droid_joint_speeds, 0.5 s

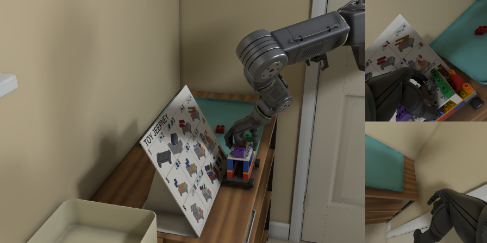R joints 21 65 -40 127 28 -73 64, 451 -278 977, 0 0 -100, 99 -17 0, 40, tips 13 3 97, 13 75 98, 5 37 62, -8 34 55, -18 33 50. L joints 80 76 -135 133 5 -69 122, 337 329 892, 0 0 -100, -87 -49 0, 58, tips 12 -3 105, 20 -74 105, 5 -74 105, -8 -36 47, -18 -35 43. Torso joints 831. Base. Camera -464 1382 1570, 65 -64 -41, -71 -71 -1

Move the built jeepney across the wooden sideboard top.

[0.00, 0.00, 0.00, 0.00, 0.00, 0.00, 0.00, 0.50, 0.000, 0.000, 0.000, 0.000, 0.000, 0.000, 0.000, 0.000, 0.000, 0.000, 0.000, 0.000, 0.000, 0.000, 0.000, -0.19, 0.00, 0.15, -0.04, -0.07, 0.00, 0.02, 0.46, 0.000, 0.000, 0.000, 0.000, 0.000, 0.000, 0.000, 0.000, 0.000, 0.000, 0.000, 0.000, 0.000, 0.000, 0.000, 0.001, 0.000, 0.000, 0.000]
